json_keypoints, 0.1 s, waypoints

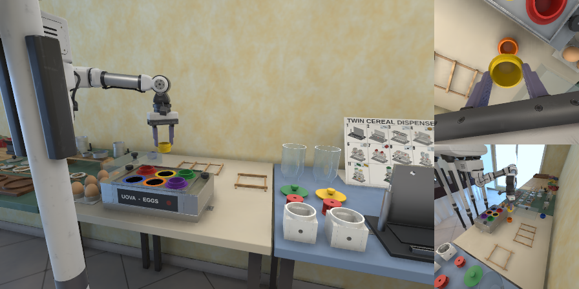R 637 -81 170, 1 0 -100, -69 72 0, 50. Base. Camera -148 -496 370, 94 23 -23, 24 -97 1
{"arm": {"points": [636.1, -81.5, 290.2, 661.0, -106.5, 170.3, 613.0, -56.0, 170.0]}, "base": [0.0, 0.0, 0.000]}

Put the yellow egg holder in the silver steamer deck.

{"arm": {"points": [609.4, -96.7, 288.1, 632.3, -120.3, 168.1, 586.7, -73.0, 168.0]}, "base": [0.0, 0.7, 0.000]}
